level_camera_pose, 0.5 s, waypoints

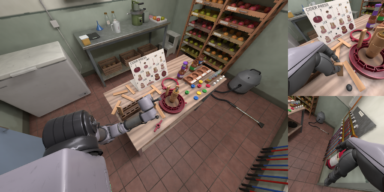R 427 287 -374, 0 100 0, 91 0 42, 96, tips 15 -12 123, 26 105 124, 5 106 125, -16 106 122, -40 102 103. L 74 644 394, 43 90 4, 30 -11 -95, 0, tips 14 -36 124, 21 -57 126, 5 -43 65, -12 -41 57, -27 -39 52. Base. Head 65 54. Camera 789, 0 81 59, 100 0 0
R607572157500600500591500542096t500500500i500500500m500500500r500500500l500500500 L518661349543590504530489405000t500500500i500500500m500500500r500500500l500500500 B500500500 E500500

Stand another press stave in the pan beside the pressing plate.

L522646357t501491497i499508497m500499498r500499499l500499499
